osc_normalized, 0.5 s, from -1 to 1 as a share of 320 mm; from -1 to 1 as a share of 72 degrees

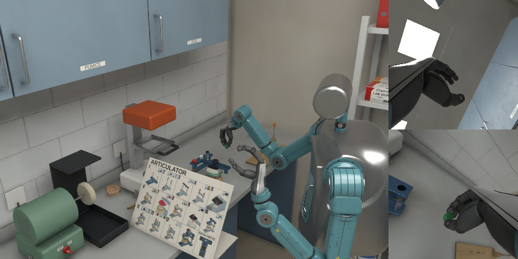R 508 -465 1069, -1 0 -100, 72 -70 -1, 14, tips 14 31 124, 24 61 126, 7 60 125. L 384 216 1344, 85 -6 52, 53 9 -84, 36, tips 15 -21 124, 24 -72 126, 6 -72 125. Base. Camera 270 1334 1896, 21 -90 -38, -98 -22 -2

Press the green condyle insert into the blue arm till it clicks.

[0.206, 0.238, 0.067, 0.000, -0.002, 0.155, 1.00, 0.000, 0.000, 0.000, 0.000, 0.000, 0.000, 0.000, 0.000, 0.000, 0.000, 0.000, 0.000, 0.000, 0.000, 0.000, 0.25, 0.000, 0.000, 0.000, 0.000, 0.000, 0.000, 0.000, 0.000, 0.000, 0.000, 0.000, 0.000]
